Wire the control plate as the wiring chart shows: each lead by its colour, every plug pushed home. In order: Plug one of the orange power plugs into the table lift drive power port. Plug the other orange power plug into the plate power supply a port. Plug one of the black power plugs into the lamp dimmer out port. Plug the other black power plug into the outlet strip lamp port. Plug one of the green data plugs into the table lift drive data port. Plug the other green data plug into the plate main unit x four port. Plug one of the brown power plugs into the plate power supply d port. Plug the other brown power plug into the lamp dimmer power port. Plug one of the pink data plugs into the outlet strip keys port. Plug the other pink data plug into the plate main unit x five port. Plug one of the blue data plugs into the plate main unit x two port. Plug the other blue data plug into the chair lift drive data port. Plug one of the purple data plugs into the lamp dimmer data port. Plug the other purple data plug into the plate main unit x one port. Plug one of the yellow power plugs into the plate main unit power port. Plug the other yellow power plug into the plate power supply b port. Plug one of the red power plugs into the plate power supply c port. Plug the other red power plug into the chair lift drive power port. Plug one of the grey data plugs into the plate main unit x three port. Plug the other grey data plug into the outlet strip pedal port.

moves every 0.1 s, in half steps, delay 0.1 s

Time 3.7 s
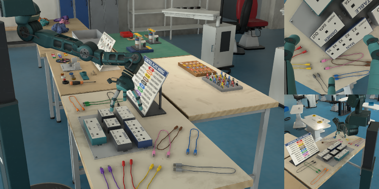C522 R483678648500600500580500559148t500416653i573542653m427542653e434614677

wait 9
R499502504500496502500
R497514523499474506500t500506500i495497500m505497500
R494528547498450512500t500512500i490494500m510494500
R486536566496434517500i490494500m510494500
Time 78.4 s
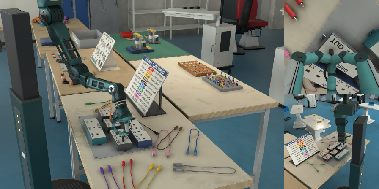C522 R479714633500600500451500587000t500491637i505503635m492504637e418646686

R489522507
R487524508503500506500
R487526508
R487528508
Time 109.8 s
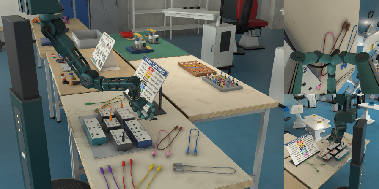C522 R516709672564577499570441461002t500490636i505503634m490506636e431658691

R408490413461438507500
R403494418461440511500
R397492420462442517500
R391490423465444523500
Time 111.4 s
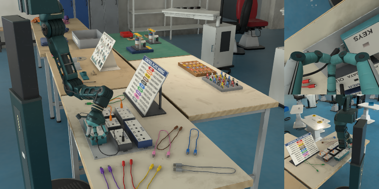C522 R446718630500600500565500576001t500490637i505503635m490506637e409668687

R494490517
R493482521
R491482523
R491486525
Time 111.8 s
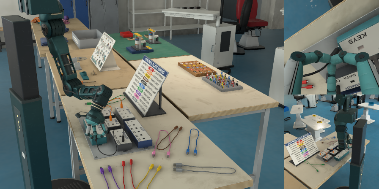C522 R445717633500600500565500576001t500490637i505503635m490506637e407670690

R491492527
R491496527
R493500523t500507496i494496495m509495494
R494500517t500508495i493496494m510494493
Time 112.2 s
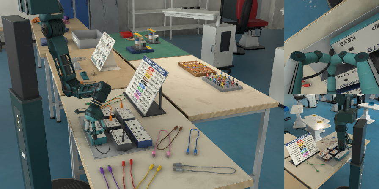C522 R443714638500600499565500576001t500490636i505503635m490506636e405671693

R497494506t500509494i492495493m511494492
R500486500
R502476498t500507496i494497496m508496495
R500476498
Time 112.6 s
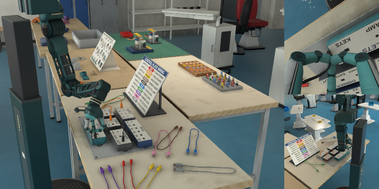C522 R442713640500600500565500576001t500490637i505503635m491505636e404672694

hold
R500496500m508495494
hold
hold
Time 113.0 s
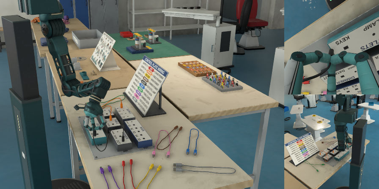C522 R442710640500600500565500576001t500491637i505503636m491505637e405671694

R498482514498490498500t500507495i493496495
R496464533494478497500t500508495i493496494m509495493
R491456556492468497500
R489458572492462497500t500508494i492495493m510494492
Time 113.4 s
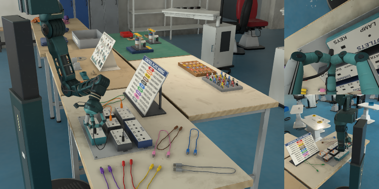C522 R442706643501600498559501581000t500491637i505503636m491505637e403672696

R485476587494460497500t500509493i491495492m511494491
R483500591498460498500t500510492i490494491m512493490
R484522579500466500500
R485534560502474502500i489494491m513493490
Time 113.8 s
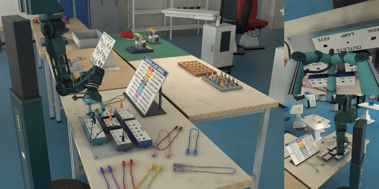C522 R439701660504600494534504594000t500491637i505503636m491505637e391676707

R489534542502480502500t500509493i491495492m511494491
R493528527500486500500t500508495i492496494m509495493
R498522514
R499520506502498500500
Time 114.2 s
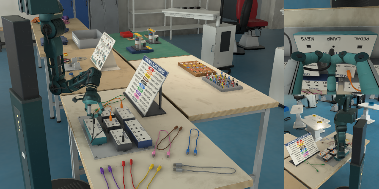C522 R437707670504600494519505598000t500491637i505503636m491505637e381676713

R500512500
hold
hold
hold
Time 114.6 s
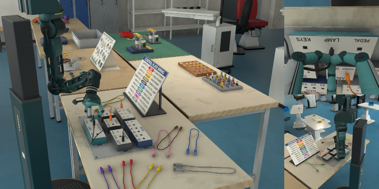C522 R437710671505600495518504598000t500491637i505503636m491505637e380676713

hold
hold
hold
R500504500498500500500t500510492i490494491m512493490
R500508498i489494491
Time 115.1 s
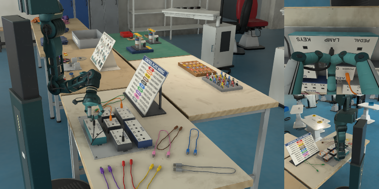C522 R437710671505600495518504598000t500491637i505503636m491505637e380676713

R500508498t500511492m513493489
R500506500
R500506500
R500506500
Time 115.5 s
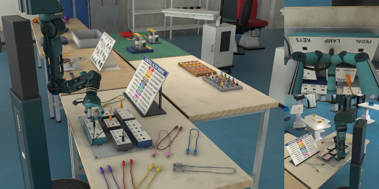C522 R437712670505600495518505598000t500491637i505503636m491505637e379676713

R500508500502500502500i488493490m514492489
R498512500507500505500t500512490i487492488m515491487
R498514500509500509500t500514489i485492486m517490485
R498516502509500509500i485491486
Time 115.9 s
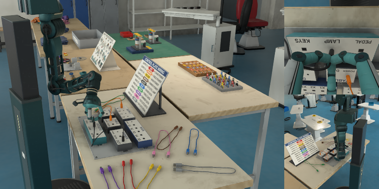C522 R437712670503600497518503598000t500491637i505503636m491505637e380676713

hold
R498512502502500504500
hold
hold
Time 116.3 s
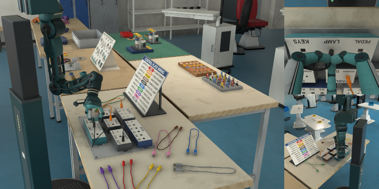C522 R437713670500600499518501598000t500491637i505503636m491505637e382676712

R497518504502500504500t500516488i483490484m519489483
R495522505503500506500t500517487i482489482m520488481
R493524505t500517486
R495522505502500504500i481489481m521488480
R495524505
